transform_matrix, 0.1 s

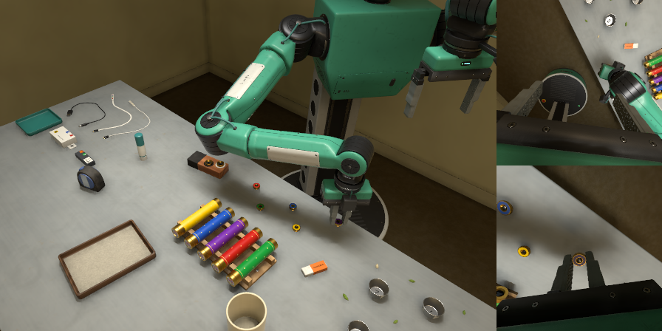R 569 -227 55, 0 -1 -100, 12 99 -1, 20. L 596 -90 392, 0 0 -100, 0 -100 0, 110. Camera 1181 -557 793, -75 11 -65, 14 99 1
right matrix: -0.992 0.124 0.001 0.569 0.124 0.992 -0.009 -0.227 -0.002 -0.009 -1.000 0.055; gripper: 0.020
left matrix: 1.000 0.001 -0.002 0.596 0.001 -1.000 0.002 -0.090 -0.002 -0.002 -1.000 0.392; gripper: 0.110

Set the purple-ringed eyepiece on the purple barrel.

right matrix: -0.992 0.124 0.005 0.578 0.124 0.992 -0.007 -0.215 -0.006 -0.006 -1.000 0.039; gripper: 0.000
left matrix: 1.000 0.001 -0.002 0.596 0.001 -1.000 0.003 -0.090 -0.002 -0.003 -1.000 0.392
